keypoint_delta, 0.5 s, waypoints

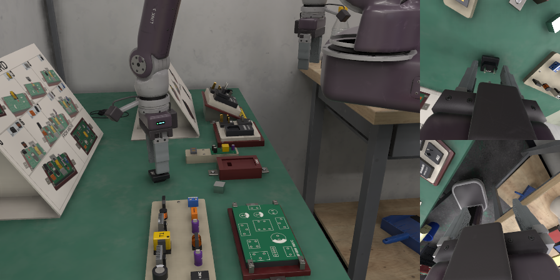R 282 231 1120, 0 100 0, 51 0 86, 94. L -119 380 779, 2 100 -1, 38 -1 -92, 51. Base. Camera 422, 0 39 92, 100 1 0

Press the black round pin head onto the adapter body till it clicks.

R500500500 L501521500498501501498500501 B500500500
